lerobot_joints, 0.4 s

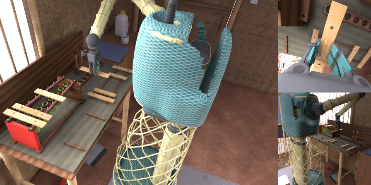R joints 118 36 41 132 87 53 91, 518 -135 211, -1 -2 -100, -5 -100 2, 35. Torso joints 829. Base. Camera -58 1007 1084, 16 -75 -64, -95 -28 10
{"j1.pos": 117.9, "j2.pos": 35.6, "j3.pos": 40.8, "j4.pos": 132.3, "j5.pos": 86.8, "j6.pos": 52.7, "j7.pos": 90.6, "grip.pos": 32, "t1.pos": 828.6, "forward.pos": 0.0, "left.pos": 0.0, "turn_left.pos": 0.0}

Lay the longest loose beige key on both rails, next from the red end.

{"j1.pos": 116.2, "j2.pos": 24.6, "j3.pos": 49.8, "j4.pos": 124.6, "j5.pos": 96.0, "j6.pos": 54.4, "j7.pos": 92.2, "grip.pos": 25, "t1.pos": 828.8, "forward.pos": 0.0, "left.pos": 0.0, "turn_left.pos": 0.0}
